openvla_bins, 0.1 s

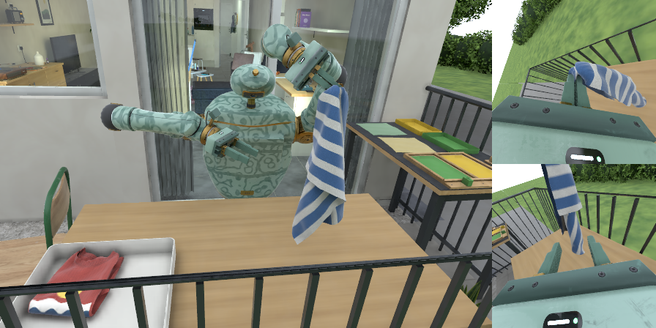R 11 -24 875, 85 45 -27, -45 36 -82, 50. L 220 -184 741, 67 68 -30, -63 73 26, 3. Base. Camera 1461, 4 -90 -43

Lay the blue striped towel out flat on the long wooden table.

129 129 127 128 130 129 117 129 129 126 128 124 126 0 128 128 128
